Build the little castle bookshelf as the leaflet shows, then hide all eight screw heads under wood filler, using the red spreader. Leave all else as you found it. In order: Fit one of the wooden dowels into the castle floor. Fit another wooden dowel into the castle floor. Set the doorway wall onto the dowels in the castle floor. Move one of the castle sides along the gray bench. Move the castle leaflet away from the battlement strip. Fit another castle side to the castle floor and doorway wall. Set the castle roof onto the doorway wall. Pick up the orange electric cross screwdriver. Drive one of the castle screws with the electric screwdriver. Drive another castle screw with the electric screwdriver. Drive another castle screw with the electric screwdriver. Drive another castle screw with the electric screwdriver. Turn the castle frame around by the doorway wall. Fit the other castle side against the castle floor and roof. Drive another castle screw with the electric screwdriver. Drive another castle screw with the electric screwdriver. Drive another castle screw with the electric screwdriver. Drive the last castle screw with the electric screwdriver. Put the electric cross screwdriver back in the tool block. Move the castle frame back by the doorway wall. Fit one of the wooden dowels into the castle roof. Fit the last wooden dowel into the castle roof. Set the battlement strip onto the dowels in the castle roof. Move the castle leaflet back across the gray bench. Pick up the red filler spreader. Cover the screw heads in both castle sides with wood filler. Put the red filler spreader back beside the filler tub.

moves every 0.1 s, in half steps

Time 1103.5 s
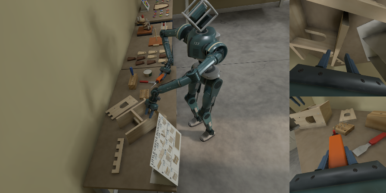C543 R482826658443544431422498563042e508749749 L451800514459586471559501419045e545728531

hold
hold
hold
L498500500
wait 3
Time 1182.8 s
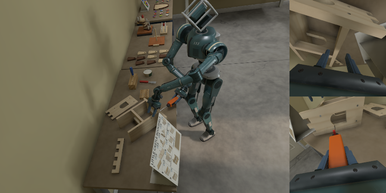C543 R504830576427544448441498581042e503777660 L457799518460587471564504423050e549723528

R472458588e443476571 L530458497515472506500
R473460590 L532468497517468505500
R473462590 L532470497517466505500
R474466584 L534468498515468508500
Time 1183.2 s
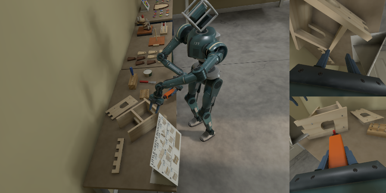C543 R499822595427544448441498581042e492772676 L464791517462588472579515441050e555719523

R476470575 L534468498515468508500
R483476558 L534470496517466505500e530478485
R490484534 L532470497517468505500
R495494517 L534470496517468505500
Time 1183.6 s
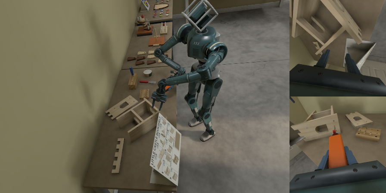C543 R495817607427544448441498581042e488767688 L471785517464590474590525463050e562714519

L534470498517466507500
L534468498515466508500
L532468499515468506500
L532468497517468505500
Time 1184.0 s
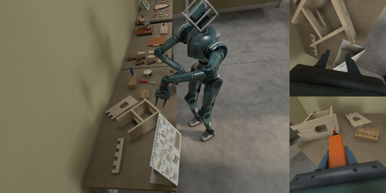C543 R495817608427544448441498581042e487767688 L478778517466591477594533490050e569712516

L532470497517468505500
L534470498515468508500
R500498500 L534468498515466508500e533484492
L532470499515468506500
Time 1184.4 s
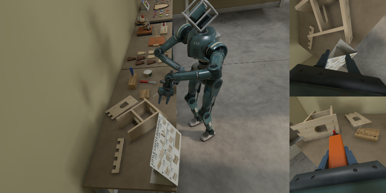C543 R495817608427544448441498581042e487767688 L485771516466592480591538517050e577710514

L528472497515472504500
L520480499511480504500
L512488498507486503500
L506494499
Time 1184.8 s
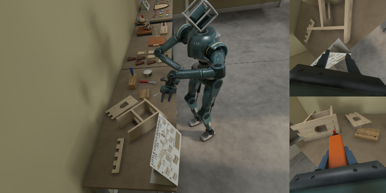C543 R495817608427544448441498581042e487767688 L490767516466592482586538535050e582709512

L502496502502498500500
hold
L500500500
B500501499
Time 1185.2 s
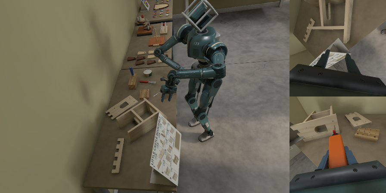C543 R495817608427544448441498581042e487767688 L490766516467593482585538536050e582709512

B502503492
B507506480
B512510465
B516515451
